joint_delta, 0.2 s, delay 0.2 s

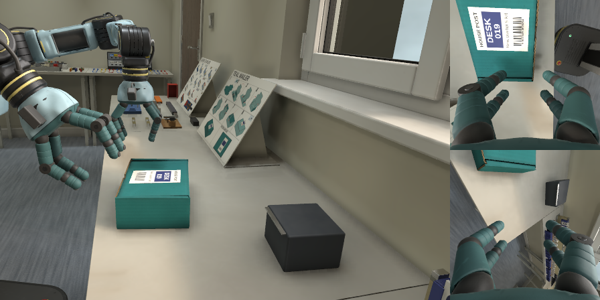R joints 91 74 -83 127 64 -69 50, 521 -249 191, 65 7 -75, 75 11 66, 64, tips 18 -40 131, 19 40 132, -19 40 131, -19 -40 131. L joints 106 25 -101 90 104 -85 75, 486 62 150, 1 -1 -100, -98 -20 -1, 55, tips 19 35 131, 19 -36 131, -19 -36 131, -19 35 131. Torso joints 550. Base. Camera 760 -758 397, -6 95 -31, 100 8 6

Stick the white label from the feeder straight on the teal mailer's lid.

R508507508477523503466501t500500500i500500500m500500500r500500500 L567732506686523439462499t500500500i500500500m500500500r500501500 B500500500
